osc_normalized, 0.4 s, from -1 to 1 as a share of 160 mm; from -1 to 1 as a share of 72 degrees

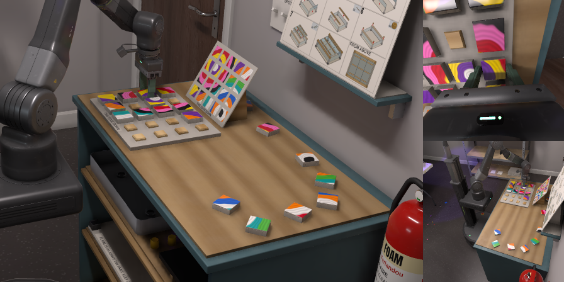R 500 256 37, 0 1 -100, 1 100 1, 56. Base. Camera -300 -1622 905, 44 78 -45, 89 -45 7

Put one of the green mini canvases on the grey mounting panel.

[0.033, -0.085, 0.196, -0.008, -0.006, -0.007, -0.02, 0.000, 0.000, 0.000]
